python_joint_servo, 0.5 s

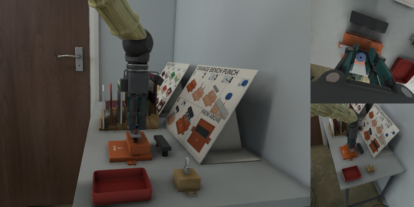R joints 139 7 38 101 -37 -53 46, 704 37 97, 0 1 -100, 10 -100 -1, 29. Torso joints 414. Camera 672 -665 287, 12 98 -18, 99 -12 3
arm.servo_j([2.419, 0.130, 0.669, 1.769, -0.646, -0.923, 0.800])
arm.gripper.move(0.029)
torso.move(0.414)

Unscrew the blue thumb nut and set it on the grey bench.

arm.servo_j([2.430, 0.120, 0.677, 1.794, -0.647, -0.914, 0.822])
arm.gripper.move(0.028)
